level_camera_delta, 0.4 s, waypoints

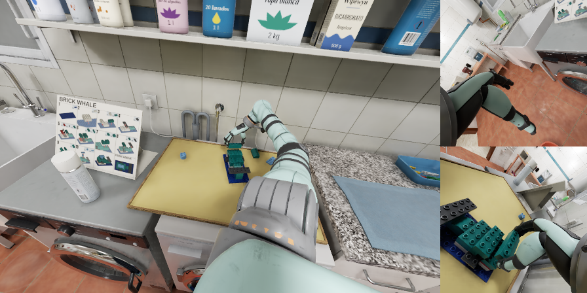R 108 477 634, -1 100 0, -99 -1 -14, 59, tips 13 6 105, 20 77 106, 5 77 105. L -524 336 -17, 0 100 0, 91 0 -41, 81, tips 13 10 103, 18 -89 104, 3 -90 105. Base. Head -66 36. Camera 1431, 4 61 79, 100 -7 0

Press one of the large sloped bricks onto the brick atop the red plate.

R503512501499500498485t501515499i500493501m500492499 L500500500 B500500500
